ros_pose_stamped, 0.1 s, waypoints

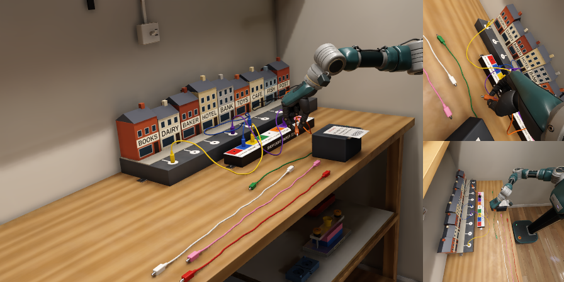R 561 -67 103, 2 -12 -99, 88 47 -3, 0, tips 15 37 123, 17 58 125, 7 46 62, -10 43 55, -22 42 51. Base. Camera -160 1148 550, 62 -71 -32, -77 -64 -8
pose: {position: {x: 0.5607, y: -0.0669, z: 0.1032}, orientation: {x: 0.515, y: 0.855, z: -0.045, w: 0.041}}
gripper: {position: 0.0000}
thumb: {thumb_x: 0.0150, thumb_y: 0.0370, thumb_z: 0.1232}
index: {index_x: 0.0174, index_y: 0.0576, index_z: 0.1245}
middle: {middle_x: 0.0066, middle_y: 0.0456, middle_z: 0.0620}
ring: {ring_x: -0.0101, ring_y: 0.0431, ring_z: 0.0554}
little: {little_x: -0.0224, little_y: 0.0424, little_z: 0.0506}
base: {forward: 0.0000, left: 0.0000, turn_left: 0.000}

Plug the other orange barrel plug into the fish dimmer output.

pose: {position: {x: 0.5862, y: -0.0977, z: 0.1132}, orientation: {x: 0.519, y: 0.842, z: -0.091, w: 0.112}}
thumb: {thumb_x: 0.0180, thumb_y: 0.0470, thumb_z: 0.1201}
index: {index_x: 0.0179, index_y: 0.0466, index_z: 0.1205}
ring: {ring_x: -0.0107, ring_y: 0.0428, ring_z: 0.0555}
little: {little_x: -0.0218, little_y: 0.0420, little_z: 0.0508}
base: {forward: 0.0001, left: 0.0002, turn_left: 0.000}
